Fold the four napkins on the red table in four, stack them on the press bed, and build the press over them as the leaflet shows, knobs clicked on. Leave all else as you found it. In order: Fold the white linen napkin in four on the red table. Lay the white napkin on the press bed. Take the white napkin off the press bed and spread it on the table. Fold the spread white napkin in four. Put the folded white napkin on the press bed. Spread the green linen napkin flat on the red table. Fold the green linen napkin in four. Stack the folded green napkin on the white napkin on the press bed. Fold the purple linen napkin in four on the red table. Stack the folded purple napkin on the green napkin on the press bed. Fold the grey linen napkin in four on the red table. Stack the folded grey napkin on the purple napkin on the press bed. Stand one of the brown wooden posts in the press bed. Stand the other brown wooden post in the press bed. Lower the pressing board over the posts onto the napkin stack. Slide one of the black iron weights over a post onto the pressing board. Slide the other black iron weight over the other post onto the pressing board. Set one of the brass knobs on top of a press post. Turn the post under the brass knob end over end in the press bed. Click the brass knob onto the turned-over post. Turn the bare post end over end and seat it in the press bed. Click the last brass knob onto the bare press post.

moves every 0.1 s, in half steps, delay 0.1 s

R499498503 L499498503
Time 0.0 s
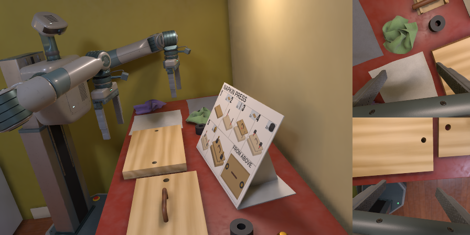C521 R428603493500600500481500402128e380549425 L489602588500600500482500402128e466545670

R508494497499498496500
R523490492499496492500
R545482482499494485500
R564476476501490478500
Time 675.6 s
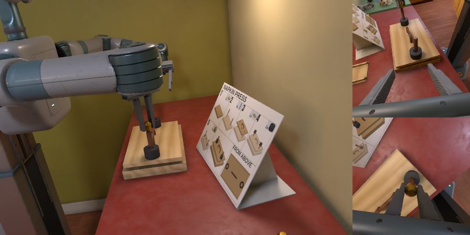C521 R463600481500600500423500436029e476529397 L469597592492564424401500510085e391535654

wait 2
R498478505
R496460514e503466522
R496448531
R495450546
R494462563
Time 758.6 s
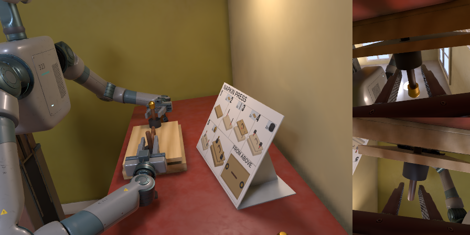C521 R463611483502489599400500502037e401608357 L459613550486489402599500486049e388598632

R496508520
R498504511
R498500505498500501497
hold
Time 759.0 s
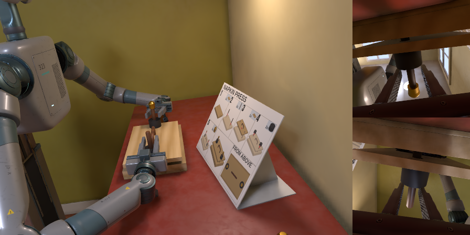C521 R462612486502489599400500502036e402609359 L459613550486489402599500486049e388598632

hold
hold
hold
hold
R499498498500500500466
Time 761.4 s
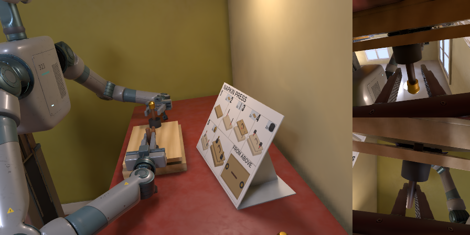C521 R462608486502490599400500502017e403607357 L459610550486489402599500486049e387596633

R497482499 L499484498
R497484499 L499484498
R497484499 L497486499
R497484499 L497486499
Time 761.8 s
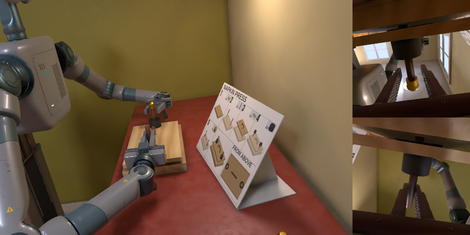C521 R462606486502490599400500502017e404606357 L459608550486489402599500486049e387596634

R499484498 L497486499
R498484501 L497484499
R498484501 L498484501
R498482501 L498484501
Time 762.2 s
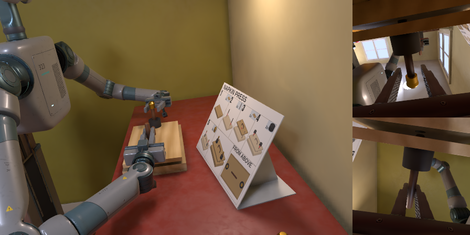C521 R462603486502490599400500502017e405605356 L459606550486489402599500486049e387595635

R499484498 L497486499e499506496
R499484498 L497486499e498510494
R497484499 L497486499e497514491
R497482499 L497486499e497510492
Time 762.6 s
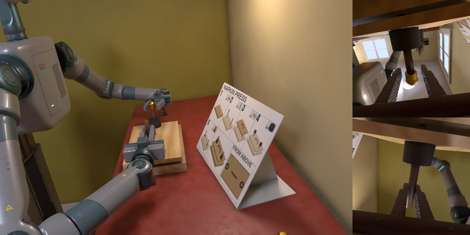C521 R463601486502490599400499502017e406604355 L459603550486489402599500486049e386595634

R497482499 L497486499
R497484499 L497486499
R497484499 L499486498
R497484499502500499500 L499484498
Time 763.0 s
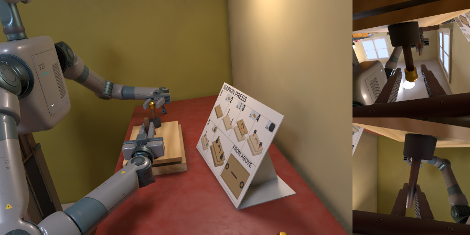C521 R462598486502490599400500502016e406603354 L459601550486489402599500486049e386596634

R497484499 L497484499
R499484498 L497484499
R497482499 L497486499
R497482499 L498486501
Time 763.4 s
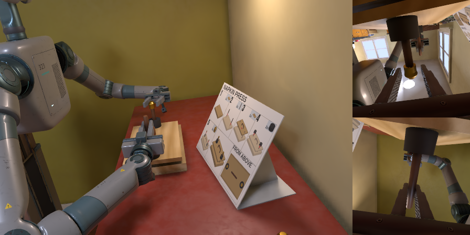C521 R462596486502489599400500502016e407602354 L459599550486489402599500486049e386595635

R498482501 L498486501
R498484501 L497484499
R497484499 L497484499
R497484499 L499484498
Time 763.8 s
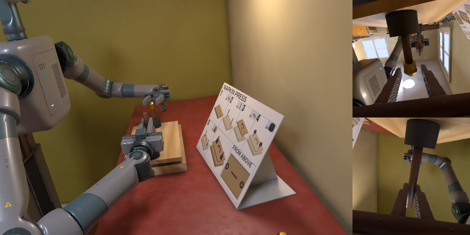C521 R462593486502490599400500502016e408601353 L459597550486489402599500486049e386594635

R497484499 L499486498
R497484499 L497486499
R497484499 L497486499
R499484498 L498486501
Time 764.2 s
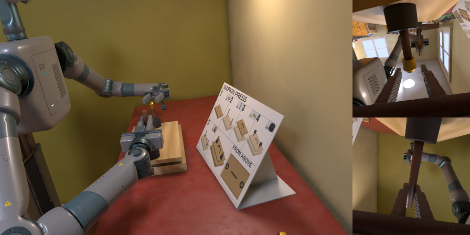C521 R462591486502489599400500502016e408600353 L459595550486489402599500486049e386593636

R499484498 L497486499
R499484498 L497486499e501504497
R497484499 L497486499e500510494
R497482499 L497486499e499514492
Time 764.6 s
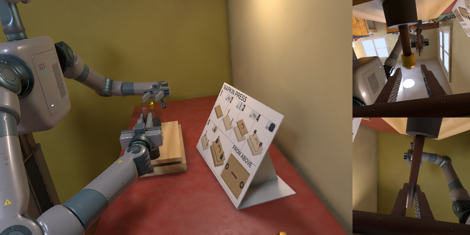C521 R463589486502489599400500502016e409599352 L459593550486489402599500486049e386593636

R497482499 L497484499e499512492
R497482499 L497484499e500508494
R498484501 L497486499
R498486501 L497488499
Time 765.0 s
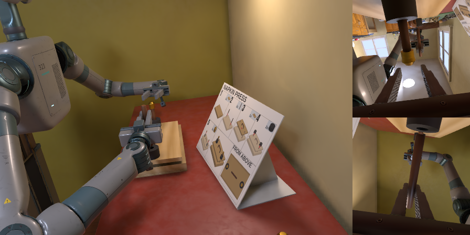C521 R462586486502489599400500502016e410597351 L459591550486489402599500486049e385594635

R498488501 L497490499
R497492499
hold
hold
